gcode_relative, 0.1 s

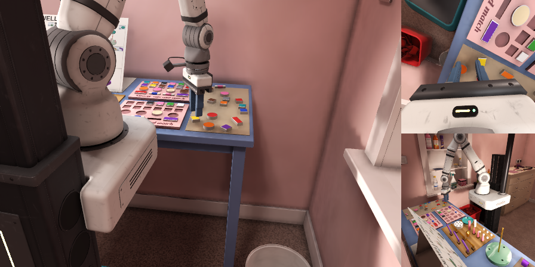R 388 -167 840, -1 1 -100, 81 58 0, 33. Base. Camera -483 -346 1229, 87 16 -47, 20 -98 2

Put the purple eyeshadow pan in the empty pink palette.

G91 G1 X-0.8 Y-20.7 Z-1.2 A0.1 B0.0 C3.3 S33.3
